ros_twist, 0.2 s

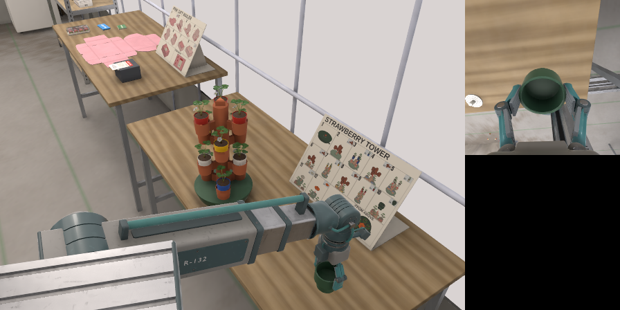R 195 -536 828, 0 0 -100, -96 -26 0, 70. Base. Camera -430 -174 1729, 79 -14 -59, -18 -98 -2

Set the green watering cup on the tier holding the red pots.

twist: {linear: {x: 0.113, y: 0.062, z: 0.203}, angular: {x: 0.00, y: 0.00, z: 0.00}}
gripper: {position: 0.065}
cmd_vel: {linear: {x: 0.000, y: 0.000}, angular: {z: 0.00}}
